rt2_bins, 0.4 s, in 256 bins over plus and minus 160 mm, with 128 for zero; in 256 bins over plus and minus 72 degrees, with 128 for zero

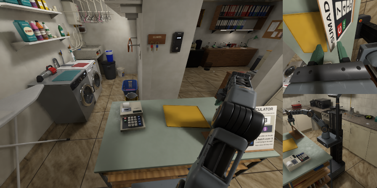R 447 -380 285, 0 0 -100, -100 1 0, 40. Base. Camera 28 159 702, 82 -7 -57, -9 -100 0

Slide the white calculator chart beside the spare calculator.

0 128 128 113 128 128 128 146 128 128 128
